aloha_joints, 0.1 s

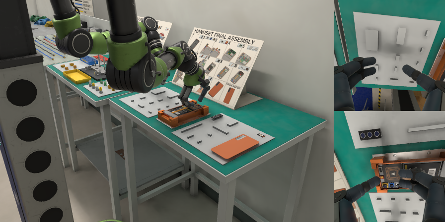R joints -32 2 87 -28 -53 -139, 506 -12 43, 8 0 -100, -100 0 -8, 35, tips 0 -26 129, 12 26 130, -12 25 130. L joints 8 4 93 40 -100 88, 483 210 78, 0 0 -100, 0 -100 0, 52, tips 0 35 133, 12 -34 134, -12 -34 134. Torso joints 735. Base. Camera -229 -817 527, 54 73 -43, 80 -60 -2
[0.147, 0.063, 1.622, 0.700, -1.749, 1.529, 0.42, 0.000, 0.035, 0.133, 0.012, -0.034, 0.134, -0.012, -0.034, 0.134, -0.557, 0.039, 1.526, -0.486, -0.923, -2.419, 0.28, 0.000, -0.026, 0.129, 0.012, 0.026, 0.130, -0.012, 0.025, 0.130, 0.735, 0.000, 0.000, 0.000]

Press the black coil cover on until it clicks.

[0.147, 0.063, 1.622, 0.700, -1.749, 1.528, 0.42, 0.000, 0.035, 0.132, 0.012, -0.034, 0.133, -0.012, -0.034, 0.133, -0.536, 0.075, 1.463, -0.482, -0.889, -2.427, 0.25, 0.000, -0.023, 0.128, 0.012, 0.023, 0.129, -0.012, 0.023, 0.129, 0.735, 0.000, 0.000, 0.000]
